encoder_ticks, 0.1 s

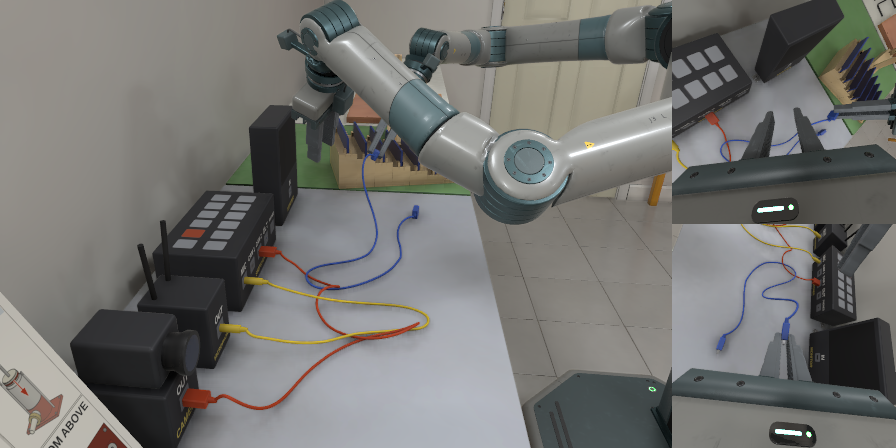R joints 76 42 -76 109 -106 57 -30, 678 -78 153, 38 54 -75, 90 -3 44, 11. L joints 72 20 -41 72 -104 95 17, 772 87 212, 14 -52 -84, -43 -80 42, 36. Torso joints 666. Base. Camera 617 1048 533, 12 -89 -44, -99 -13 0
2914,2530,1188,3284,840,2694,1708,11,2863,2274,1581,2862,861,3127,2245,36,666,0,0,2048

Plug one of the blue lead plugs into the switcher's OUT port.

2916,2501,1202,3224,885,2633,1528,0,2890,2263,1623,2774,968,3175,2135,36,666,0,0,2048
